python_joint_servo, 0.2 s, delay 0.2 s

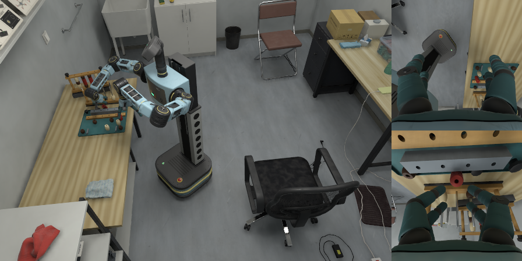R joints 54 78 -67 107 -115 110 -116, 352 -484 893, -32 -44 -84, 79 -61 2, 38, tips 18 -27 131, 19 27 131, -19 27 131, -19 -27 131. L joints 114 27 -82 109 -63 100 50, 349 36 1126, 0 0 -100, 81 -59 0, 112, tips 19 66 131, 19 -66 131, -19 -66 131, -19 66 131. Torso joints 684. Base. Camera 784 1250 2262, -41 -54 -74, -76 65 -5
right.servo_j([0.949, 1.369, -1.170, 1.862, -2.011, 1.918, -2.022])
right.gripper.move(0.038)
right.move_thumb(0.018, -0.027, 0.131)
right.move_index(0.019, 0.027, 0.131)
right.move_middle(-0.019, 0.027, 0.131)
right.move_ring(-0.019, -0.027, 0.131)
left.servo_j([1.998, 0.465, -1.432, 1.907, -1.096, 1.739, 0.881])
left.gripper.move(0.112)
left.move_thumb(0.019, 0.066, 0.131)
left.move_index(0.019, -0.066, 0.131)
left.move_middle(-0.019, -0.066, 0.131)
left.move_ring(-0.019, 0.066, 0.131)
torso.move(0.684)
base.move(0.000, 0.000, 0.000)

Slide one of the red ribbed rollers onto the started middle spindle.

right.servo_j([0.928, 1.381, -1.181, 1.855, -2.020, 1.880, -2.025])
